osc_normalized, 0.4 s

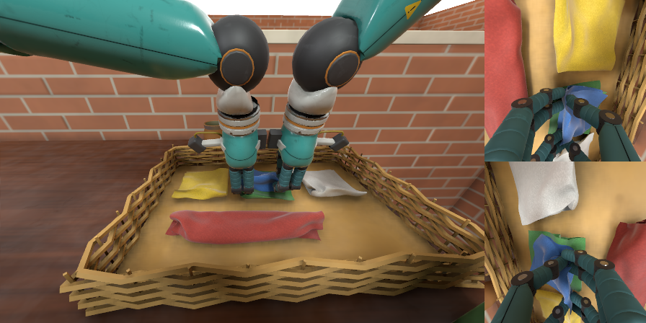R 491 -86 52, 33 3 -94, -94 -1 -33, 0, tips 0 -5 143, 12 3 144, -12 8 146. L 486 -1 52, 32 -3 -95, 95 3 32, 0, tips 0 8 144, 12 -8 145, -12 -8 146. Base. Head 0 29. Camera 199 0 260, 88 0 -48, 0 -100 0

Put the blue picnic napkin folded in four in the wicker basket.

[-0.005, -0.001, -0.006, 0.012, 0.008, 0.000, 1.00, 0.000, 0.000, 0.000, 0.000, 0.000, 0.000, 0.000, 0.000, 0.000, -0.002, 0.000, -0.006, 0.000, 0.009, 0.005, 1.00, 0.000, 0.000, 0.000, 0.000, 0.000, 0.000, 0.000, 0.000, 0.000, 0.000, 0.000, 0.000, 0.000, 0.000]
